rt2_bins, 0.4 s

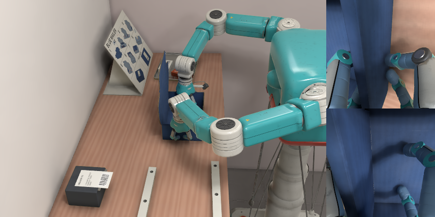R 476 -131 907, 0 -3 -100, 73 69 -2, 81, tips 0 -48 123, 47 0 123, 0 46 123, -48 0 123. L 482 90 919, 0 -35 -94, -69 68 -25, 18, tips 0 16 116, 15 0 117, 0 -16 117, -19 0 119. Base. Camera 411 1330 1928, 9 -81 -58, -100 -8 -4

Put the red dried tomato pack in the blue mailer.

0 127 128 188 134 127 128 57 128 124 127 131 128 127 128 133 128 124 128 128 128 128 129 140 128 126 93 128 151 133 152 128 133 128 104 132 107 128 131 128 128 128
